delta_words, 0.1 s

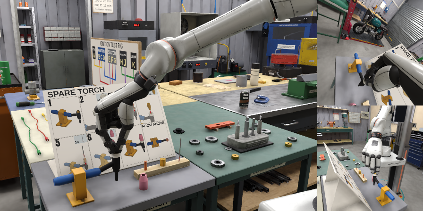R -120 323 777, -1 100 0, -98 -1 18, 0, tips 21 59 176, 34 73 178, 9 73 177, -14 57 93, -30 56 84. Base. Camera 459, 0 25 97, 100 -1 0

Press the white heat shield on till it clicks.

R right 1 down 9 tipaway 0t502522492i497488496m500490495r500500496l501501496 B500500500
